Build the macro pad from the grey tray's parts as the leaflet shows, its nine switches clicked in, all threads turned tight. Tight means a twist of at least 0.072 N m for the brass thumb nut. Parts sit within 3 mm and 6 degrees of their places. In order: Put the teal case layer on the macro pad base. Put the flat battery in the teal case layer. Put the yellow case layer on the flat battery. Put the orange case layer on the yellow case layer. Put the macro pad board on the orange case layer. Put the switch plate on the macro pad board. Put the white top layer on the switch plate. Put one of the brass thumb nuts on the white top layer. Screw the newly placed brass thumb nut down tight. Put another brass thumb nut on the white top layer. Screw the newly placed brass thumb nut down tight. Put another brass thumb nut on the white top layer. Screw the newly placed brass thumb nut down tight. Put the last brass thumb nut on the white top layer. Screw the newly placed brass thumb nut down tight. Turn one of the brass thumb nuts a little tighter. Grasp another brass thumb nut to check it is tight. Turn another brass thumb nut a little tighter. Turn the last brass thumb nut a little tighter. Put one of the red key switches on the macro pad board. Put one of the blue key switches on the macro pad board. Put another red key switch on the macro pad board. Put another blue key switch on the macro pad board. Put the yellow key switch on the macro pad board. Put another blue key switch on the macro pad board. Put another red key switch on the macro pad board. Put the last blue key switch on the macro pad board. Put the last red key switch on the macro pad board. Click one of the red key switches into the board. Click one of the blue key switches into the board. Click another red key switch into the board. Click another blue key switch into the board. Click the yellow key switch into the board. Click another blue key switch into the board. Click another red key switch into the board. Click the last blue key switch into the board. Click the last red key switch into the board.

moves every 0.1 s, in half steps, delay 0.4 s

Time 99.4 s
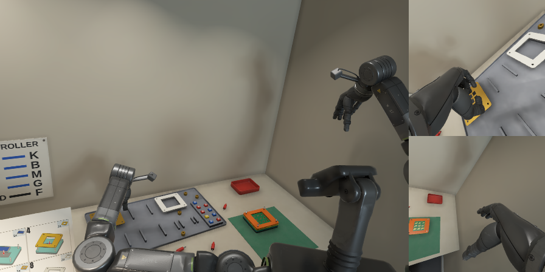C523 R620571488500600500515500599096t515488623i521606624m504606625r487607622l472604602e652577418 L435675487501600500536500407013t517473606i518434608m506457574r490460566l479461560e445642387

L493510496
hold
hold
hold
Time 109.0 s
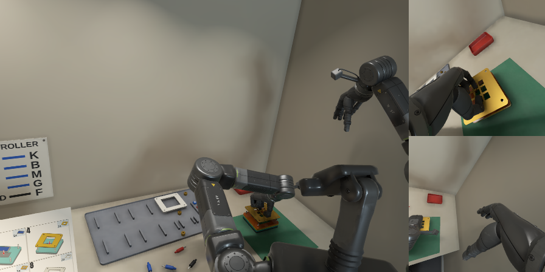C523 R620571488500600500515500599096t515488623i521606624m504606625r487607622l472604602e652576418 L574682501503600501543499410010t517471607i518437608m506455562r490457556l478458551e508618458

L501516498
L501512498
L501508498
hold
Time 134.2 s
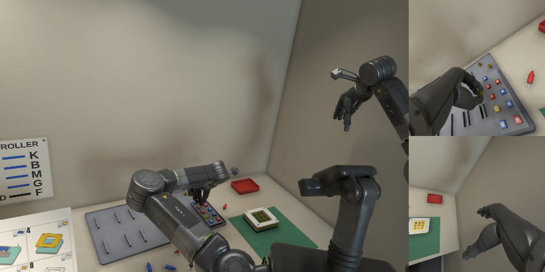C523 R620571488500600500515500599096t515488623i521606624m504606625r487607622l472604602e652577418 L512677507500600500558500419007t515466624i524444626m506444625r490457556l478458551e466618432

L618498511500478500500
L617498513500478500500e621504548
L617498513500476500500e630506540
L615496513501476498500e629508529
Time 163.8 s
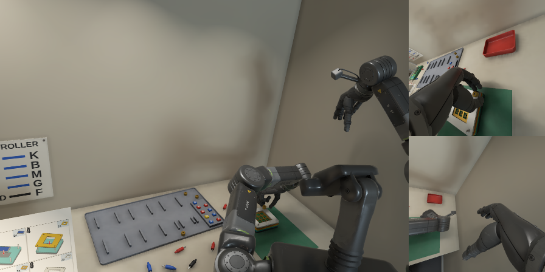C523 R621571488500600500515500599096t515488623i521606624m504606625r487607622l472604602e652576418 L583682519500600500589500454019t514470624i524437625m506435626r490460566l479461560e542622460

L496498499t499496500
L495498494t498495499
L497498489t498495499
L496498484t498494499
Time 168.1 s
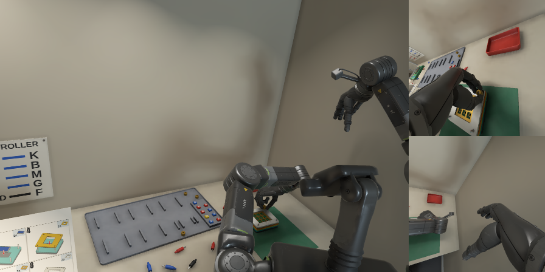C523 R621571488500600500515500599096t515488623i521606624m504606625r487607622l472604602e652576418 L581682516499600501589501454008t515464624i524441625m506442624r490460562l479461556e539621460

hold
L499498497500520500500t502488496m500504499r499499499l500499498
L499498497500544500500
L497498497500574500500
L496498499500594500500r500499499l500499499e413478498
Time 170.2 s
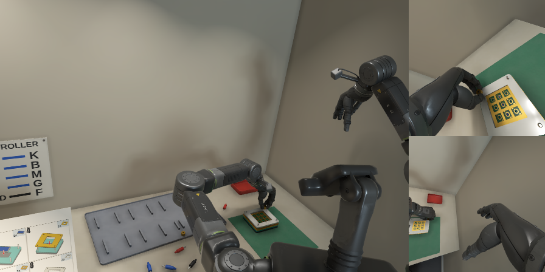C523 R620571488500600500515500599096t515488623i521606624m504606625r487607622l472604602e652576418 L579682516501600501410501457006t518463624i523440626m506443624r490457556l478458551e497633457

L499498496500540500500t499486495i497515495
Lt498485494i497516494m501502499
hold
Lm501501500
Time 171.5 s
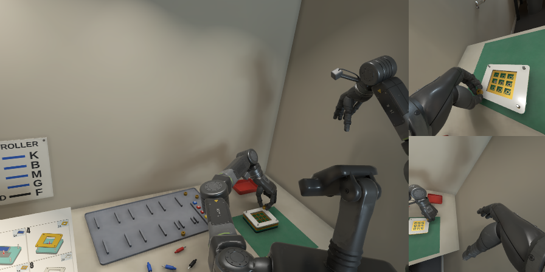C523 R621571488500600500515500599096t515488623i521606624m504606625r487607622l472604602e652576418 L580682517502600499406502534008t515464624i525438626m505444624r490457556l478458551e519640462

Li499499499m501491501r500502507l501503504
Li500501500m500498501r500500504l501501505
L498494499r500499503l500500503
L501488498i500501500r500500502l500500503
L501482498502490501500
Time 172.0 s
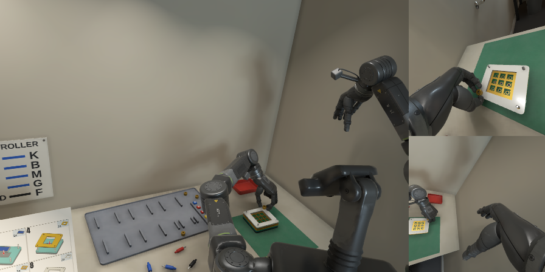C523 R620571488500600500515500599096t515488623i521606624m504606625r487607622l472604602e652576418 L580682516502600499406502534020t515469624i524433625m506436624r490458559l478459553e519640462

L501478496502474501500l501501502
L499480497500450500500r500501501
L499488496500424500500e415494482
L499496496500408500500r500501501e411486477
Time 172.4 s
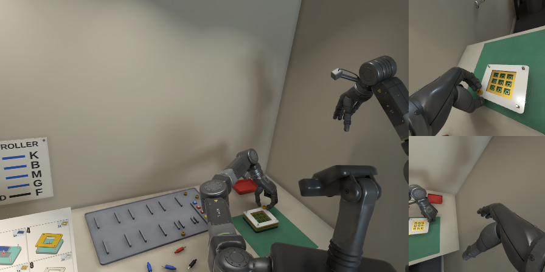C523 R620571488500600500515500599096t515488623i521606624m504606625r487607622l472604602e652577418 L579682516502600499406502534022t515471624i524434625m506434625r490458563l478460557e519640462

L502496494501406498500
L504498495501408498500r500500501
L503496497501410498500
L503498497500410500500
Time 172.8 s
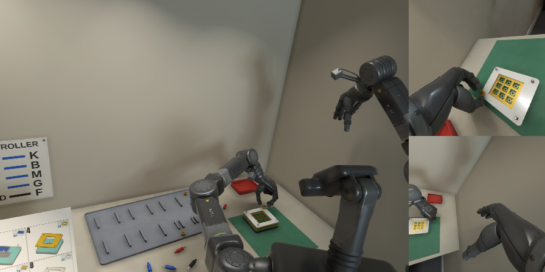C523 R620571488500600500515500599096t515488623i521606624m504606625r487607622l472604602e652576418 L579679516501600500400501503022t515471624i524434625m506434625r490459565l479461559e508639460

L501498496500408500500e506482502
L503498497501404498500
L503498497501404498500
L503498499502410501500
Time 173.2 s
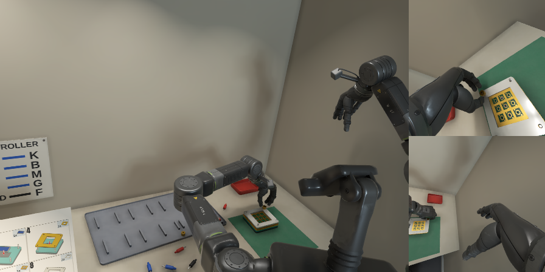C523 R620571488500600500515500599096t515488623i521606624m504606625r487607622l472604602e652576418 L579679516501600501418501443022t515471624i524434625m506434625r490460566l479461559e496634456

L503504499502432501500
L501512498500458500500
L499516497
L499514497e508502502
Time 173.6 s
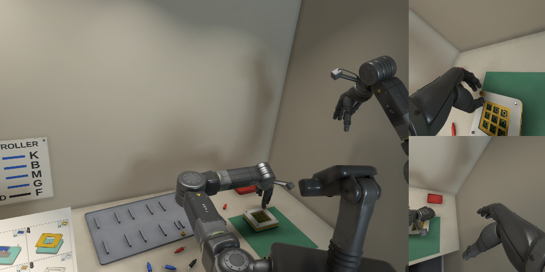C523 R620571488500600500515500599096t515488623i521606624m504606625r487607622l472604602e652577418 L580679515501600501467501405022t515471624i524434625m506434625r490460566l479461559e499630457

L501508498500498500500
hold
hold
hold
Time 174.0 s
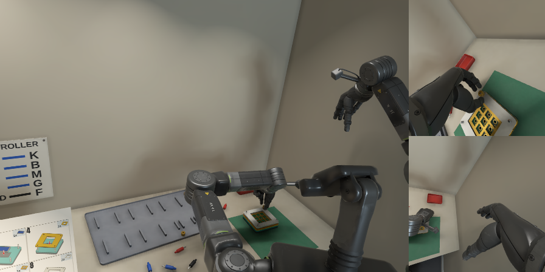C523 R621571488500600500515500599096t515488623i521606624m504606625r487607622l472604602e652577418 L580681515500600502500502400022t515471624i524434625m506434625r490460566l479461559e506630459

hold
Lt500497500i500504500m500505500
hold
Li500504500m500505500
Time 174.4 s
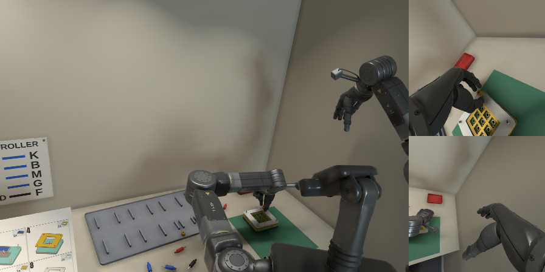C523 R620571488500600500515500599096t515488623i521606624m504606625r487607622l472604602e652576418 L580682515500600502501502400022t515471624i524434625m506434625r490460566l479461559e506630459

Lt500497500i500504500m500505500
Li500504500m500505500
Lt500497500i500504500
Lt500499500i500499500
Lt500495499i499503499m500503498r500500499
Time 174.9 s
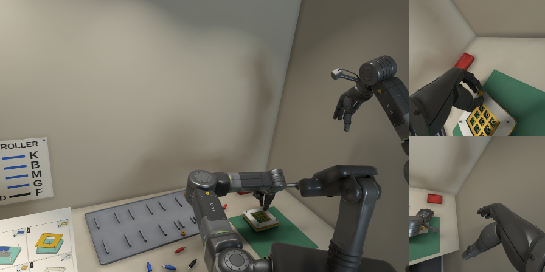C523 R620571488500600500515500599096t515488623i521606624m504606625r487607622l472604602e652577418 L580682515500600502501502400015t515469624i524439625m506440625r490460566l479461559e506630459

Lt501488496i499506498m500506497r500500497l500499498
Lt502482494i498510497m500509496l501500497
Lt502483494m500508496r500500497l501500497
Lm500506497r500500497l501499498
Lt502488497i499507498m500504499r500500497l500500498
Lr500500497l500500498
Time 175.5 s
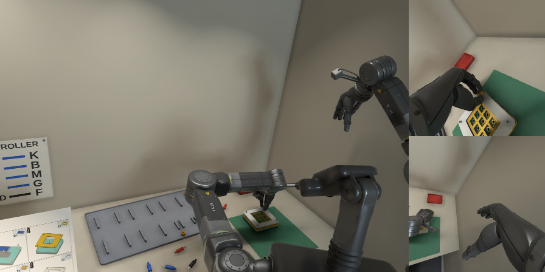C523 R620571488500600500515500599096t515488623i521606624m504606625r487607622l472604602e652577418 L580682515500600502501502400009t515466624i524441625m506444625r490460565l479461559e506630459

Lr500500497l500500498
Lt502485495i498509497m499505497l500499498
Lt502488496i499507497m499504498r500499498l500499498
Lr500499498l500499498
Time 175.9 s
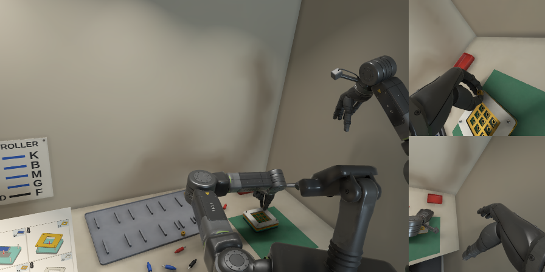C523 R620571488500600500515500599096t515488623i521606624m504606625r487607622l472604602e652577418 L580682515500600502501502400007t515465624i523441625m506446625r490460561l479460555e506630459

hold
Lt503486495i498508497m500504498r499499499l500499499
Lt502487495
Lr500499499
Lt502488496m500503498r500498499
L501498498500506500500
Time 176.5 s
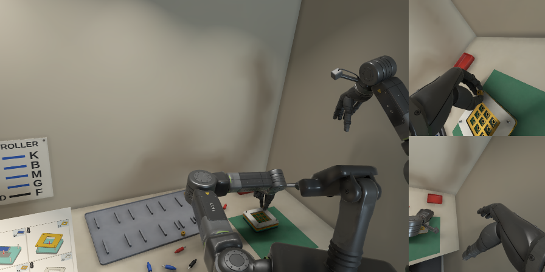C523 R620571488500600500515500599096t515488623i521606624m504606625r487607622l472604602e652577418 L580682515500600502501502400007t515465624i524441625m506446625r490458557l478458551e506630459

L501498498500522500500m500503499
L501498498500542500500
L499498497500566500500
L499498497500584500500e453510483
L498498499500592500500i498510497
L501498498500592500500t498486495i498512496m500502499
L500498500500590500500t497485495i498513496m500502499
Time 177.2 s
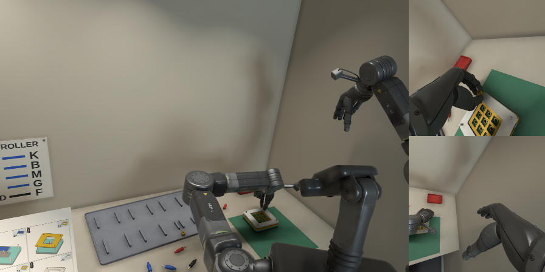C523 R620571488500600500515500599096t515488623i521606624m504606625r487607622l472604602e652577418 L580682515500600501487501401007t516465624i524441625m506446625r490457556l478458551e503631459

L500498500500590500500t495485495i498514495m500502499
L500496500501592498500
L500496500501592498500t492486494i497515494m500499500
L500496500503594499500
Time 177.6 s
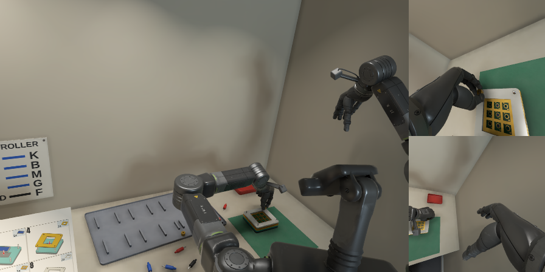C523 R620571488500600500515500599096t515488623i521606624m504606625r487607622l472604602e652576418 L579682516500600501434501425005t520463623i524440626m506448624r490457556l478458551e496634456

L503498499502594501500t493488495i497517494
L501498496502578501500t493488495i499515495m501496502
L502498494499558502500t499486495m500502499
L497498491499534502500t503487495
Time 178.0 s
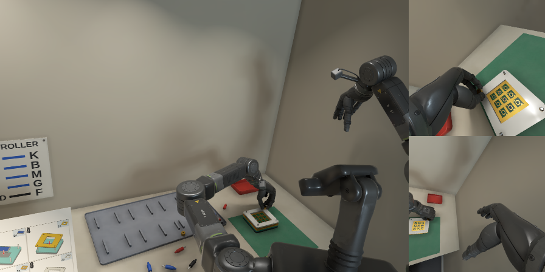C523 R620571488500600500515500599096t515488623i521606624m504606625r487607622l472604602e652576418 L579682516501600500403501476002t520462623i524438626m505451623r490457556l478458551e501640458

Lm500505497
L494496494i498512496
hold
Lt504488495i498511496m499505498
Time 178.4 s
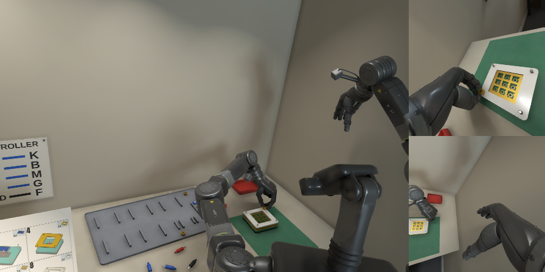C523 R621571488500600500515500599096t515488623i521606624m504606625r487607622l472604602e652576418 L580683517502600500404502527000t512459622i524439626m506448624r490457556l478458551e517641461

Lt503490496i499510497m499504498
Lt501496499i500504499m500502499
Lt500501500i500499500m500499500
Lt500502500i499498500m501498500
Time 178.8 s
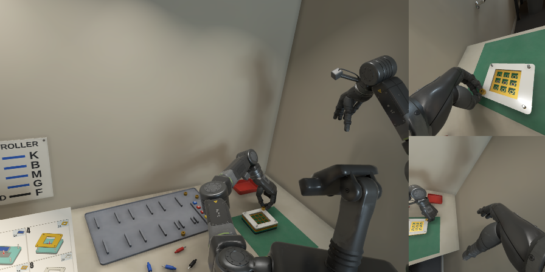C523 R620571488500600500515500599096t515488623i521606624m504606625r487607622l472604602e652576418 L580682516503600499406503533000t513459622i523441625m506450623r490457556l478458551e519641462

Lt500502500i499497500m500498500
Lt500502500i500497500m501498500
Lt500505500i500495500m500495500
Lt501508501m500490501r500500503l500500503
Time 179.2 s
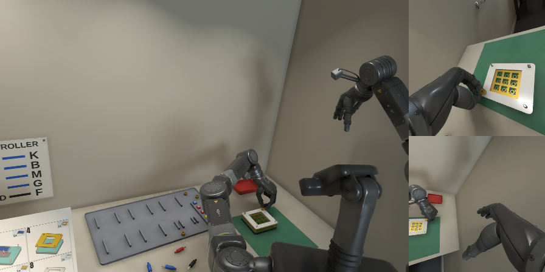C523 R621571488500600500515500599096t515488623i521606624m504606625r487607622l472604602e652576418 L580682516502600499406502534000t513459622i524441626m506449623r490457556l478458551e519641462

Lt502508502i500498500m500490502r500502506l500501503
Lm500493502r500501504l501502506
Lt501503501m500496501r500502505l500501503
L501496498r500501504l500500503
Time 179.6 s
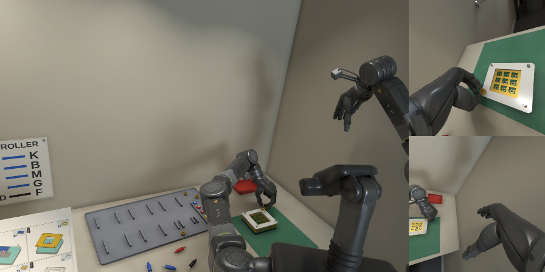C523 R620571488500600500515500599096t515488623i521606624m504606625r487607622l472604602e652576418 L579682516502600499406502533008t513464622i523436626m506445623r490457556l478458551e519641462

L501492498t500501500r500502503l500500502
L501488496r500500502
L499482496r500500502e499486502
L492478500500492500500l501500501
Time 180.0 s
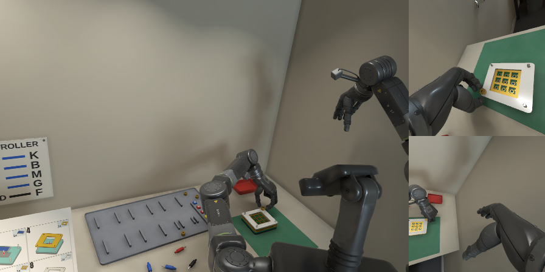C523 R620571488500600500515500599096t515488623i521606624m504606625r487607622l472604602e652576418 L579682516502600499406502533021t515470624i523435626m506435625r490459562l478460556e519641462

L482476503502480501500
L462478509502458501500l500501501
L444484512500438500500l500501501
L428490516500424500500
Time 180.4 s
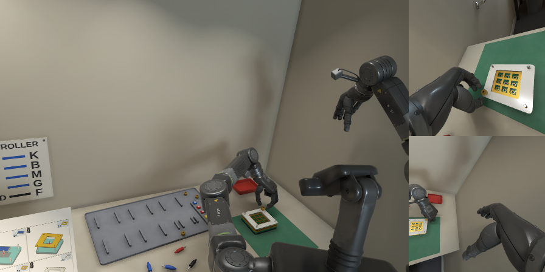C523 R621571488500600500515500599096t515488623i521606624m504606625r487607622l472604602e652576418 L579680516502600499406502533021t515471624i523435626m506435625r490460566l478460558e519639462

L423494518500418500500e396492464
L423496520500414500500e405484460
L423496518500414500500e420480461
L423498518500412500500e432480462
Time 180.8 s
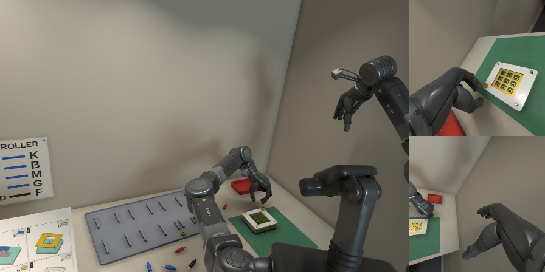C523 R620571488500600500515500599096t515488623i521606624m504606625r487607622l472604602e652576418 L571677519501600500400501502022t515471624i523435626m506435625r490460566l478461560e507638460

L423496518500412500500e444478464
L425496519500412500500e460480473
L425496519500414500500e474482482
L425498521500414500500e483484486
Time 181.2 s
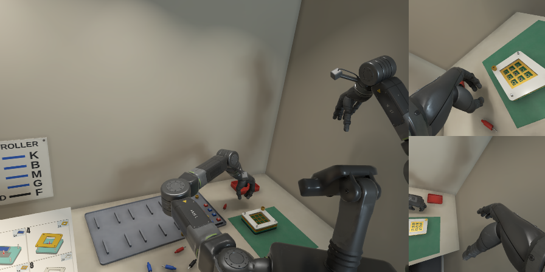C523 R620571488500600500515500599096t515488623i521606624m504606625r487607622l472604602e652576418 L555677523500600501415501447022t515471624i523435626m506435625r490460566l479461560e487636452

L425496521500412500500e494486494
L425496521500412500500e502488501
L425496519500412500500e510490507
L423500518500412500500e517492512
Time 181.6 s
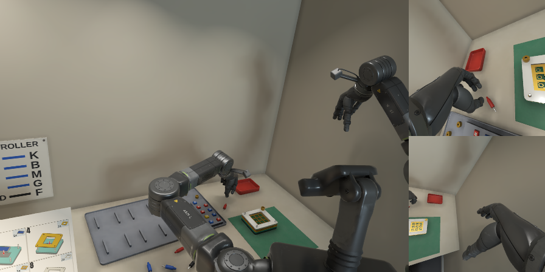C523 R620571488500600500515500599096t515488623i521606624m504606625r487607622l472604602e652576418 L540677527500600501460500409022t515471624i523435626m506435625r490460566l479461560e478632446

L425500519500414500500
L430510518500420500500
L438524517499428502500
L455530511499446502500
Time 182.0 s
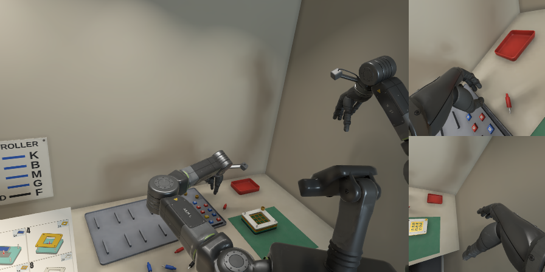C523 R620571488500600500515500599096t515488623i521606624m504606625r487607622l472604602e652577418 L524677531500600500518500402022t515471624i523435626m506435625r490460566l479461560e477629445

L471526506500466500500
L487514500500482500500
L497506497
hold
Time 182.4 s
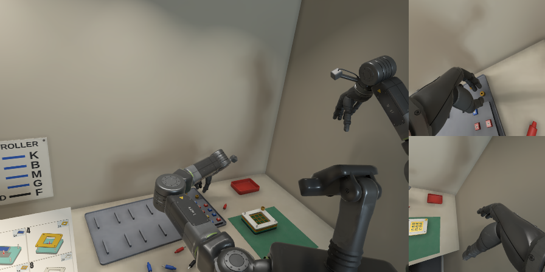C523 R620571488500600500515500599096t515488623i521606624m504606625r487607622l472604602e652576418 L511680535500600500565500424022t515471624i523435626m506435625r490460566l479461560e482630448

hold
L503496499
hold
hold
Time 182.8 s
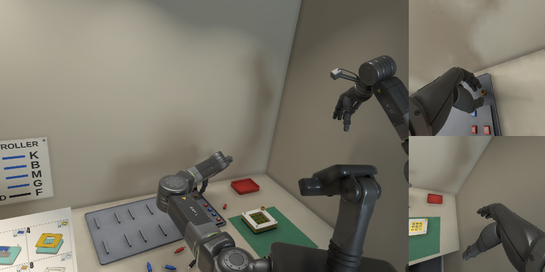C523 R620571488500600500515500599096t515488623i521606624m504606625r487607622l472604602e652576418 L508683535500600500574500432022t515471624i523435626m506435625r490460566l479461560e484632450

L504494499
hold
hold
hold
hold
